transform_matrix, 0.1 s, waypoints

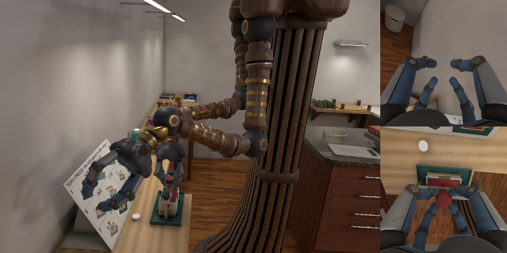R 408 338 1058, 0 0 -100, -65 -76 0, 41, tips 0 -30 178, 30 0 178, 0 31 179, -30 0 179. L 538 798 1259, 53 65 -54, 24 50 83, 54, tips 0 37 178, 37 0 179, 0 -37 179, -37 0 178. Base. Camera 293 1374 1659, 3 -94 -33, -100 -5 4
right matrix: 0.762 -0.648 -0.002 0.408 -0.648 -0.762 -0.003 0.338 0.001 0.004 -1.000 1.058; gripper: 0.041; thumb: 0.000 -0.030 0.178; index: 0.030 0.000 0.178; middle: 0.000 0.031 0.179; ring: -0.030 0.000 0.179
left matrix: -0.815 0.235 0.530 0.538 0.568 0.503 0.651 0.798 -0.114 0.832 -0.544 1.259; gripper: 0.054; thumb: 0.000 0.037 0.178; index: 0.037 0.000 0.179; middle: 0.000 -0.037 0.179; ring: -0.037 0.000 0.178
base: 0.000 0.000 0.000

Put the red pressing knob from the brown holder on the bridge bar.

right matrix: 0.784 -0.621 -0.003 0.408 -0.621 -0.784 -0.004 0.338 0.000 0.005 -1.000 1.058; middle: 0.000 0.031 0.178
left matrix: -0.815 0.235 0.530 0.538 0.568 0.503 0.651 0.798 -0.114 0.831 -0.544 1.259; gripper: 0.053; thumb: 0.000 0.036 0.179; index: 0.036 -0.001 0.179; middle: -0.001 -0.036 0.179; ring: -0.036 0.000 0.178
base: 0.000 -0.001 -0.001
